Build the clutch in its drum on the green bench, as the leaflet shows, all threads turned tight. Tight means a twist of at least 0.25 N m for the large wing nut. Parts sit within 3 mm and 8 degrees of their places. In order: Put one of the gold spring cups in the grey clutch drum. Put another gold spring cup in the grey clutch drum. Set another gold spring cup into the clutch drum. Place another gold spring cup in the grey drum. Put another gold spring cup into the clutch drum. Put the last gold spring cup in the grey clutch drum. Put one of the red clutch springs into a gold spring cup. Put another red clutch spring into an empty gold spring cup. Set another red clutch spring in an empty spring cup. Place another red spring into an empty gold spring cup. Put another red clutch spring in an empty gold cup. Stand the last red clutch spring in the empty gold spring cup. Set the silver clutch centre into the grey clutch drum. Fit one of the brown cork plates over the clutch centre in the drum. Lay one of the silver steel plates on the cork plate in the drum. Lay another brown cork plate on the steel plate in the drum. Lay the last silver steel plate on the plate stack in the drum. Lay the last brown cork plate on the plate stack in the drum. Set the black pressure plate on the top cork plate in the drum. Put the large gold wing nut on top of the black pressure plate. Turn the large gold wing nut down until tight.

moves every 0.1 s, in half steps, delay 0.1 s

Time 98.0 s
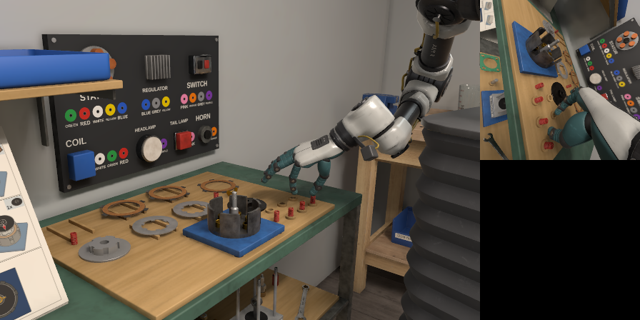C516 R537585488490594534401491496060t520527625i521567627m504639614r484634608l465618591e619526530

Ri500497499
Ri500498499
hold
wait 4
R497512494
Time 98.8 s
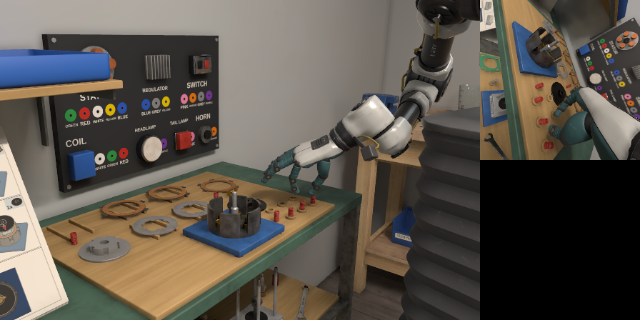C516 R537585488490594534401491496055t520531625i521564625m504639614r484634608l465618591e619526530

R495524493500502500500
R497528494
R497524494
R499514496
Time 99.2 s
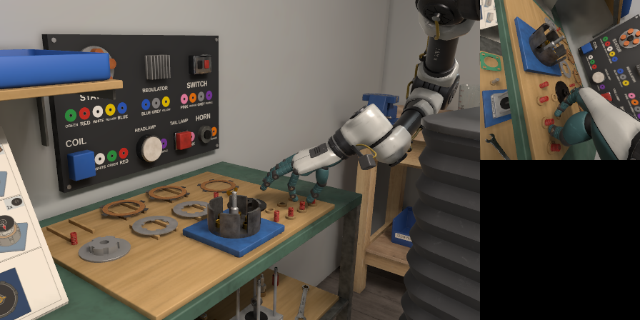C516 R536591487490594534400491497055t520531625i521564625m504639614r484634608l465618591e623531525

hold
hold
hold
Rt500504500i501496500
hold
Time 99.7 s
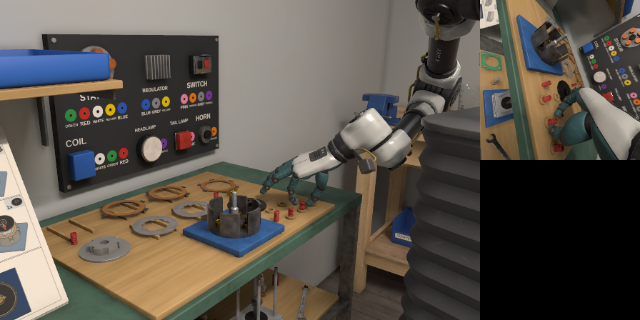C516 R536591487490594534400491497054t520531625i521563625m504639614r484634608l465618591e623531525

Ri500496500
Ri500496500
Ri500496500
Rt499501499i500496500
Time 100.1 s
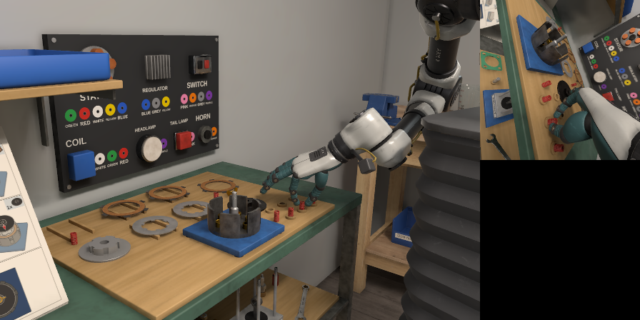C516 R536591487490594534400491497050t520534625i522559626m504639614r484634608l465618591e623531525

Rt499502499i499496500
Rt499504498
Rt499505498i499495499
Rt500506498i499494498
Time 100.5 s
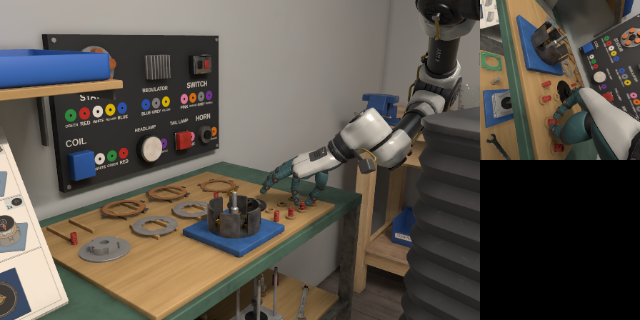C516 R536591487490594534400490497049t519534624i521558627m504639614r484634608l465618591e623531525

hold
hold
R497488496
R495478493
